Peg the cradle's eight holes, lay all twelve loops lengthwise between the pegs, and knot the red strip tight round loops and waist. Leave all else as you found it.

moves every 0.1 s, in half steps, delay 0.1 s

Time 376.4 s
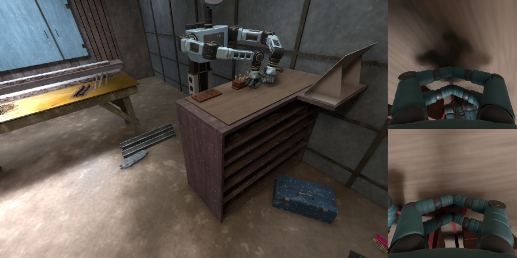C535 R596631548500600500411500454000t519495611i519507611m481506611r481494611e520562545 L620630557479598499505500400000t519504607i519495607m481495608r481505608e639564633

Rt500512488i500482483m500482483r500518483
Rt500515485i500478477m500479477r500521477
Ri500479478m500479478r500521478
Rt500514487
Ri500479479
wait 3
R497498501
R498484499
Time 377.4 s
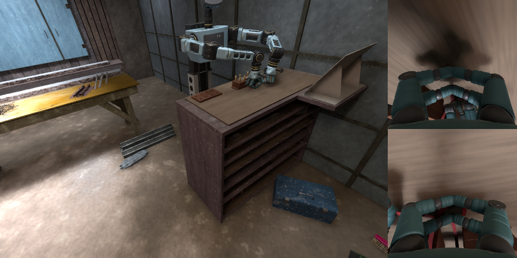C535 R595632547500600500411500454000t519497609i519506609m481505610r481495609e520562545 L620630557479598499505500400000t519504607i519495607m481495608r481505608e639564633

R497466498500502500500
R497450493500510500500
R495446490500518500500
R494446487500524500500
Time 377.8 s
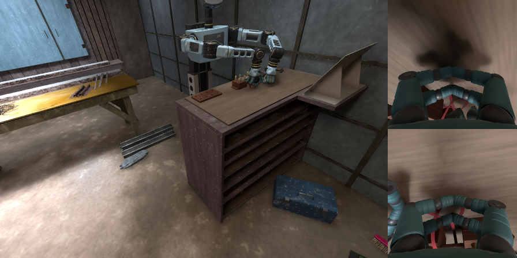C535 R596626547500600500410500457000t519497609i519506609m481505610r481495610e520560544 L620630557479598499505500400000t519504607i519495607m481495608r481505608e639564633

R493448486500528500500
R485446483500542500500
R479448484500554500500
R481462488500544500500
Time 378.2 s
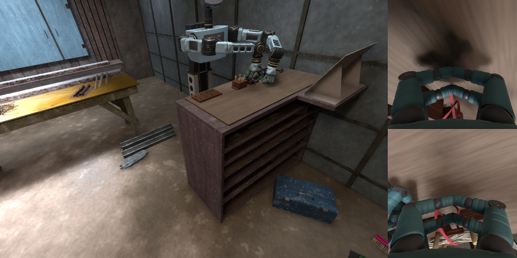C535 R594617544500600500403500477000t519497609i519506609m481505610r481495610e518555543 L620630557479598499505500400000t519504607i519495607m481495608r481505608e639564633

hold
hold
hold
R496500502500500500500
